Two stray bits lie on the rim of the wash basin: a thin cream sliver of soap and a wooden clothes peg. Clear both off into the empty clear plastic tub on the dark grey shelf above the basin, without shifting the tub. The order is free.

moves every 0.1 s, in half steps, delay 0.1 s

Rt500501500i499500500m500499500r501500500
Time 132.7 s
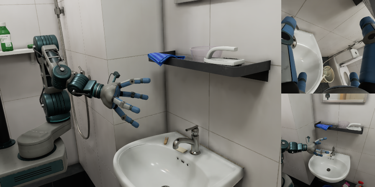C516 R494575483594529480481495402160t500407658i593500658m500593658r407500658e392518535

R502504504501498502500t500512500i488500500m500488500r512500500
R505512511502496506500
R510520518505492507500t500511499i489500499m500489499r511500499e498500484
R514526524506490508500t500510499i490500499m500490499r510500499e500500478
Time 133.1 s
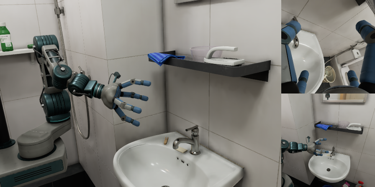C516 R494577484593532483483495402146t500418658i583500658m500583658r417500658e392518535

R514528529506488510500t500511500i489500500m500489500r511500500
R515530531507486512500t500513500i488500500m500488500r512500500
R516532528507486512500t500513500i488500500m500488500r512500500
R515530526507488512500t500512500i488500500m500488500r512500500
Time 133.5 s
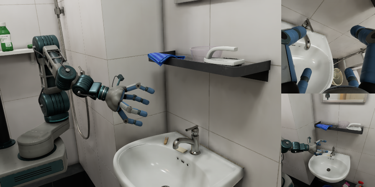C516 R497583491592539493493500400120t500432657i571500658m500571658r429500658e393518531

R514530529507488512500t500512500i488500500m500488500r512500500
R515532531507486512500t500512500i488500500m500488500r512500500
R515530531507486512500t500512500i488500500m500488500r512500500
R516532528507488512500t500512500i488500500m500488500r512500500
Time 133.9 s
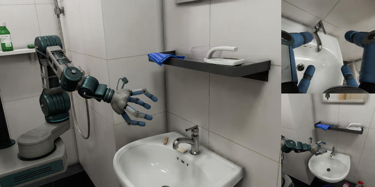C516 R501590497588547504502504400091t500447657i557500658m500557658r443500658e398519527

R516530528507488512500t500512500i488500500m500488500r512500500
R516530528507486512500t500512500i488500500m500488500r512500500
R515530531507486512500t500512500i488500500m500488500r512500500
R515532531506488510500t500505500i488500500m500488500r512500500
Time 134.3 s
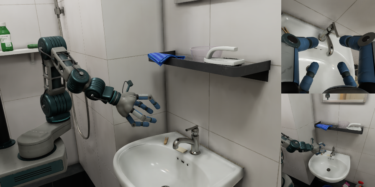C516 R504597503583554514510510401062t500462657i543500658m500543658r457500658e403520523

R516532528506488510500t500504500i494500500m500494500r506500500
R516532528507486512500i495500500m500495500r505500500
R516530528507486512500t500507498i492500497m500492497r508500497
R515530531507488512500t500501499i498500499m500498499r502500499
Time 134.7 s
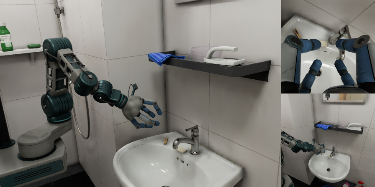C516 R507604510576560525519516403048t500467657i534500658m500534658r466500658e410521519

R515530531507488512500t500499500i499500500m500499500r501500500
R514530529507486512500i502500501m500502501r498500501
R516530528509486511500t500499501
R516532528508488510500
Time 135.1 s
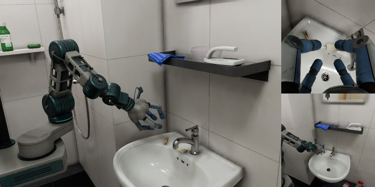C516 R510610517567565535526523406046t500467657i532500657m500532657r468500657e417524515

R517532530506488510500
R517530530507488512500
R516530528507488512500
R516532528507486512500
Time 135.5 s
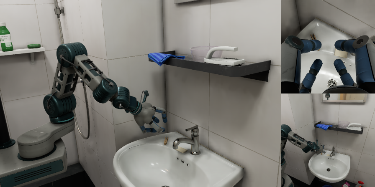C516 R513617523558568544532531410046t500468657i532500657m500532657r468500657e426527511

R515532531506486510500
R517532530506488510500
R517530530507488512500
R516530528507488512500
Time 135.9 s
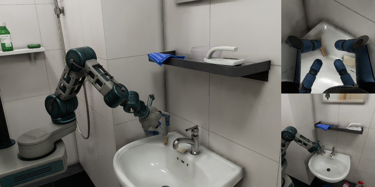C516 R516624530548570553537538415046t500468657i532500657m500532657r468500657e436532508

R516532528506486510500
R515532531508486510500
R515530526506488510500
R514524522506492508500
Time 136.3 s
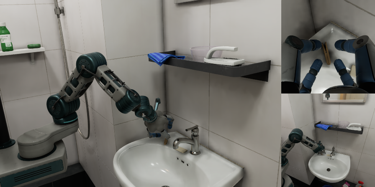C516 R520631536536571561542546421046t500468657i532500657m500532657r468500657e446538505

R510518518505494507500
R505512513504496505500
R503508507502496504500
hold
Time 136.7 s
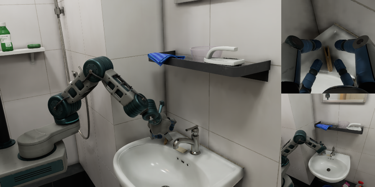C516 R521635540530571564543550425046t500468657i532500657m500532657r468500657e453543504

hold
hold
R503500501
R507502501
R509506501
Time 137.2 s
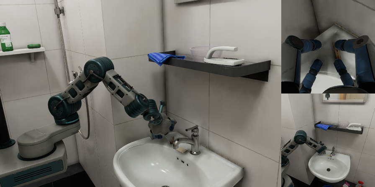C516 R522635540529571564543550425046t500468657i532500657m500532657r468500657e454543504

R509506501
R508506503
R510504502501500497500
R510506502
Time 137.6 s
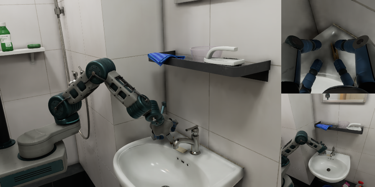C516 R523636540529571564543550425046t500468657i532500657m500532657r468500657e455545504

R507506501
R505508502
R504510500500502500500
R504510498
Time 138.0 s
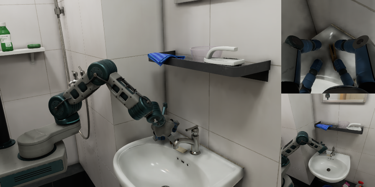C516 R525637541530570565544550425046t500468657i532500657m500532657r468500657e457546503

R500512500m500502501
R500500500
Rm500505502
Rm500506502
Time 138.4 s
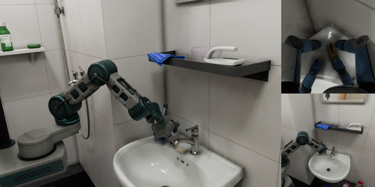C516 R526638540531570564543550425043t500468657i532500657m500530656r468500657e457546503

Rm500505502
Rm500506502
hold
R500500500m500506502
R501488502m500507502
R503478501
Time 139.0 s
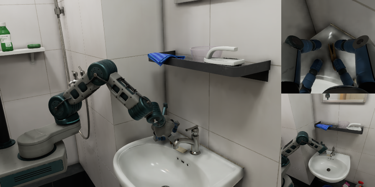C516 R525638541531570564543550425045t500468657i532500657m500532657r468500657e457546503

R509476501m500502501
R515482500501498502500m500498499
R520490502m500496499
R518498501
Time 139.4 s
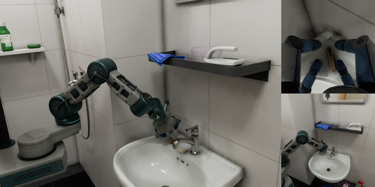C516 R528633541530570565543550425049t500468657i532500657m500535658r468500657e457545504

R511500500
hold
hold
R499500503498500501500
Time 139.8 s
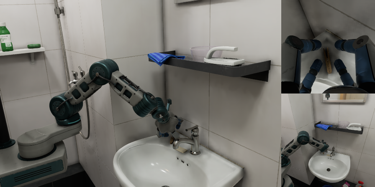C516 R530633541529570565543551425046t500468657i532500657m500533658r468500657e459546503

hold
R500500500500500500500
R502502499
R502506499
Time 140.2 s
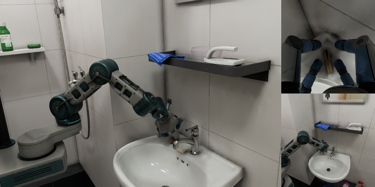C516 R530633541529571564543550425046t500468657i532500657m500533658r468500657e458546504

R500510500
R500510500
R500510500
R500512500
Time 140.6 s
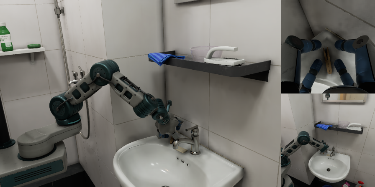C516 R530635541529571564543550425046t500468657i532500657m500533658r468500657e459547503

R500512500
R500510500
R500510500
R500510500
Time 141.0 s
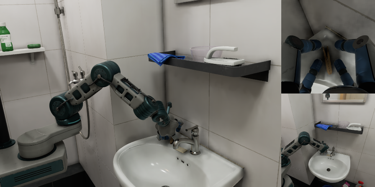C516 R530638541529571564543550425046t500468657i532500657m500533658r468500657e460548503

R500508500
hold
hold
hold
R500502500499500498500
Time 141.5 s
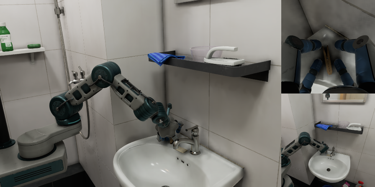C516 R530639541529571564543550425046t500468657i532500657m500533658r468500657e461549503

R501506502
R501508502
R502510499500502500500
R502512499
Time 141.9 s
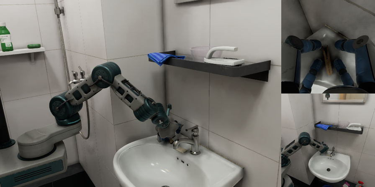C516 R530640541530571564544550425045t500468657i532500657m500532657r468500657e461549503

R500500500500500500500
Rm500503501r497500502
Rm500504501r497500502
hold
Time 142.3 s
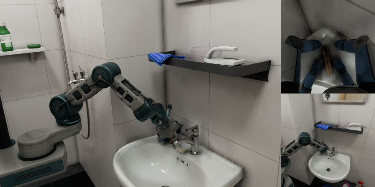C516 R530640541530571564543550425044t500468657i532500657m500531657r469500657e461549503

Rr497500501
hold
Rt500505500i496500500m500497500r504500500
R500504500t500512500i489500500m500489500r512500500
R499506498t500512500i489500500m500489500
R499504498t500512500i489500500m500488500r512500500
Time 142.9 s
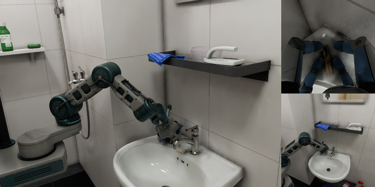C516 R530640541530571564543550425032t500475658i527500657m500527657r475500658e461549503

R498504496t500505500i489500500m500489500r506500500
R498504496t500505500i496500500m500495500r506500500
R498504496t500504499i495500500m500494499r506500499
Rt500503499i498500499m500495498r505500498
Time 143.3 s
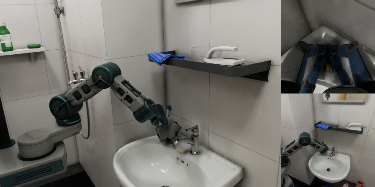C516 R530641540530570564544550425016t500484658i517500657m500519659r482500659e461549502

R499506498t500505497i491500496m500489495r511500495
R498508496t500509496i486500493m500482491r517500491
Rt500510495i484500491m500479489r521500489
R498508494t500506497i490500494m500482491r517500491
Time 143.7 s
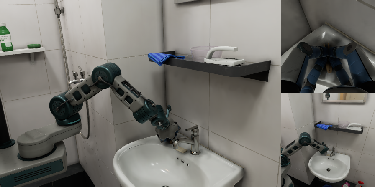C516 R530641540531570564544550425007t500490655i510500655m500515657r485500657e461550502

R498512496t500499500i499500500m500494498r506500497
R498512496t500497501i502500501m500496499r504500498
R498514494i502500501
hold
Rt500501499i498500498m500494497r507500497
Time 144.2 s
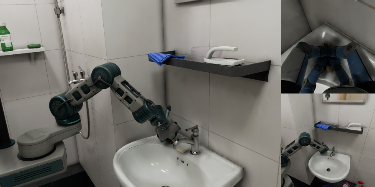C516 R529641540531570564544549425008t500487656i512500656m500514657r485500657e461550502

Rt500506497i491500495m500488493r513500493
R497514497t500510495i486500492m500483490r518500490
Rt500507497i490500495m500485492r516500492
Rt500499500i501500500m500495497r506500497
R498510496t500497501i503500501m500496498r504500498
R498502496
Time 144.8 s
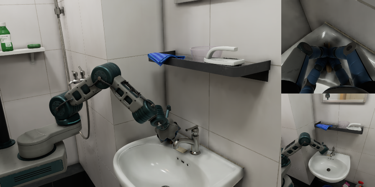C516 R529641540531570564544549425006t500489655i510500654m500514657r485500657e461550502

R496492495
R492480497t500503499i495500498m500491496r510500496
R490466496t500508496i488500493m500484491r516500491
R489458494t500509495i487500492m500483490r518500490
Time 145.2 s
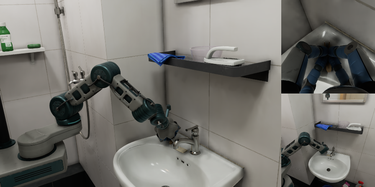C516 R529640539530571564543550425009t500487656i512500655m500515657r485500657e460548502

R492470497t500503499i496500498m500490495r511500495
R497488499t500497502i503500502m500496499r504500498
hold
hold
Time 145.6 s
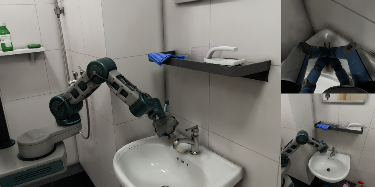C516 R527633538530571564543550425007t500488655i510500654m500515657r485500657e457544502

Rt500501499i499500499m500494497r506500497
Rt500506496i492500495m500487493r513500493
Rt500509495i487500492m500482490r518500490
R496490486500506500500i489500493m500483490r517500490
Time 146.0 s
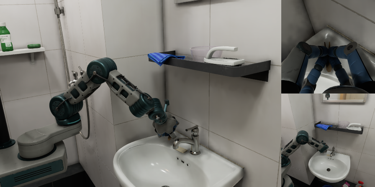C516 R527633538530571564543550425008t500488655i511500655m500515657r485500657e457544502

R493476466500514500500t500500501i499500500m500492496r508500496
R486458445501522497500t500497502i504500502m500496498r504500498
R483444429503528497500
R481436419503532497500
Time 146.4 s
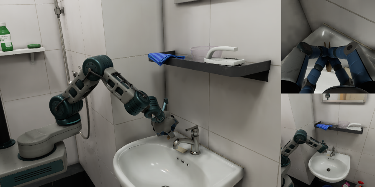C516 R526628531537570561537550421008t500488656i511500655m500515657r485500657e452540501

R483434416501534497500t500502498i497500498m500492495r508500496
R484432420501534497500t500507496i489500494m500485492r515500492
R485432422504534498500t500509495i486500493m500482490r518500490
R486430424504532498500t500507497i489500495m500483491r517500491
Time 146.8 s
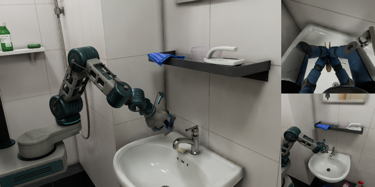C516 R523616516551568553520550416008t500488655i512500655m500515657r485500657e438530500

R489426427501532497500t500500501i499500500m500492496r508500496
R492424428501532497500t500497502i504500502m500496498r504500499
R492422430503532497500t500497501i504500501
R493420431503530497500r503500498
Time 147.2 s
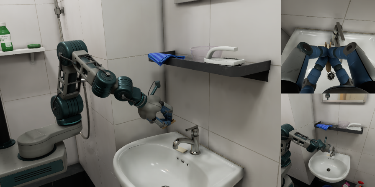C516 R520599498565566538498551414009t500488656i511500655m500515658r486500657e428524503

R497418434501528497500t500502498i497500498m500491496r508500496
R498416438501524497500t500507496i489500494m500485492r514500492
R501414439501522497500t500509495i486500492m500482489r517500490
R504412442501520497500t500507497i489500494m500482490r516500491
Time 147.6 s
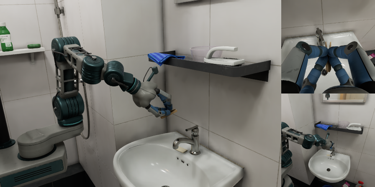C516 R519581484572564525482553417008t500488655i510500654m500515658r486500657e422520506

R506408448501518497500t500500501i500500501m500491495r507500496
R508406451501518497500t500497502i504500502m500495498r503500499
R510404457501518497500
R514402462501518497500
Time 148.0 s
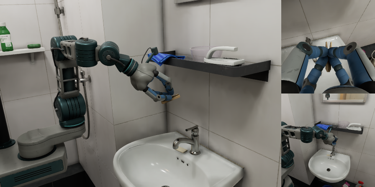C516 R520562472576563515471554421009t500488656i511500655m500516658r487500657e422519505

R517402463501520497500t500502498i497500498m500491495r507500496
R520402466501522497500t500507496i490500494m500484491r514500492
R523402473503522497500t500509495i487500492m500481489r517500490
R526412480503518497500t500504498i494500497m500486493r511500494
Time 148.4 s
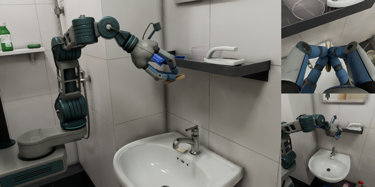C516 R523541463578562504460554426009t500488655i510500654m500516658r487500657e425519499

R527428487501514497500t500498501i504500502m500495497r502500499
R527438493501512497500m500494497
R530442505500508496500t500498501
R538448514i501500501
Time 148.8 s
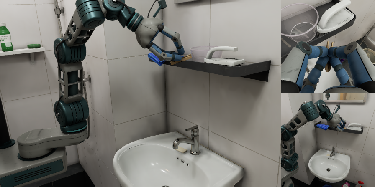C516 R529525460579561495452556432010t500487655i512500654m500516658r487500656e432520488

R545450525500500496500t500504499i495500498m500489495r508500496
R552458541501498493500t500508496i488500494m500483491r514500492e529506477
R562468565t500509495i487500492m500481489r516500491e537508521
R569482577500498496500t500502499i497500498m500489494r507500496e543512547
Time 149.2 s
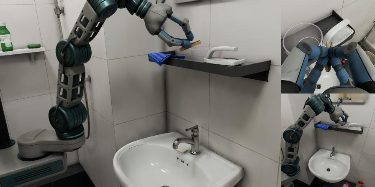C516 R536516463580560493451557433009t500488656i511500655m500516658r487500656e438522477

R565496568t500498501i504500502m500494497r499500500e543514556
R550510548t500498501r499500500e534514551
R538518534498498501500e523510540
R527522523497500503500e515504531
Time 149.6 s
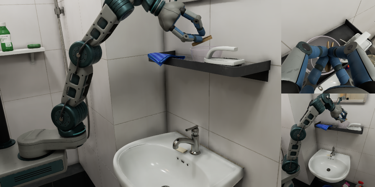C516 R550514477581559494453558434010t500487656i512500655m500516658r487500656e447524486

R518522512500500504500t500504498i494500497m500488494r508500496e508504518
R509514507t500509496i487500493m500482490r515500492e502502510
Rt500509495i487500492m500481489r516500491e500500506
Rt500502499i497500498m500489494r508500496
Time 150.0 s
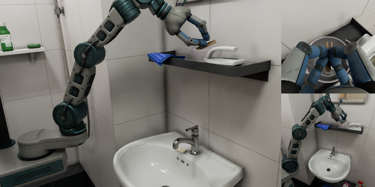C516 R554518480579561494452557433009t500489655i510500654m500516658r487500656e449525490

Rt500498501i504500502m500494497r501500500
Rt500498501
hold
hold
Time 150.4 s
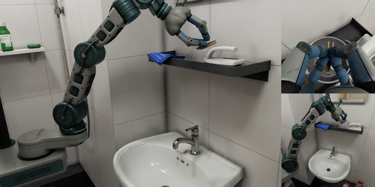C516 R555518480579560494452557433010t500487656i512500655m500517658r488500656e449525490

Rt500504498i494500496m500488494r509500495
Rt500509495i487500492m500481490r515500491
Ri487500493r516500491
Rt500505497i492500495m500484491r512500493
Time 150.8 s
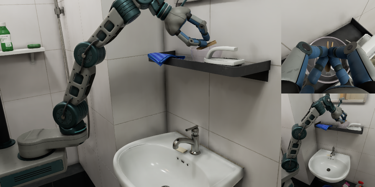C516 R555518480579560494452557433009t500489655i510500654m500517658r488500656e449525490

Rt500496500i503500500m500493495r500500498
Rt500488503i514500504m500504499r488500502
Rt500486503i517500504m500507500r486500503
Rm500509500r486500503
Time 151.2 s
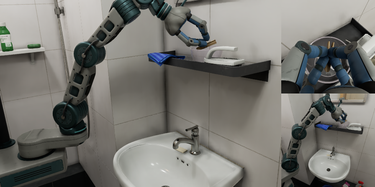C516 R555518480579560494452557433013t500485655i512500654m500517657r487500655e449525490

Ri507500502m500506501r493500502
Rt500499500r497500500
hold
hold
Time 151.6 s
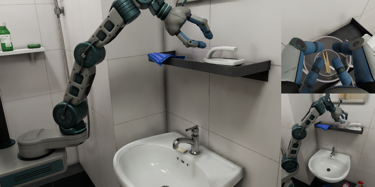C516 R555518480579560494452557433031t500474658i525500658m500525657r475500658e449525490

R495486498499500498500t500493500i507500500m500507500r493500500
R489470494500500494500
R474464485498500490500
R457470475498500490500m500503500r497500500
